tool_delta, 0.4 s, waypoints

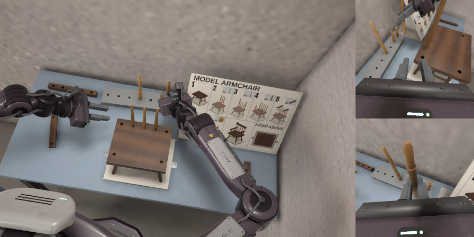R 63 1005 594, -29 59 76, 94 0 35, 11. L -151 971 483, 80 58 17, 20 0 -98, 27. Base. Camera 1191, 9 89 44, 99 -10 0

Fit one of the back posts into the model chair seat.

R490516356485499512489 L500500500500500500500 B500500500
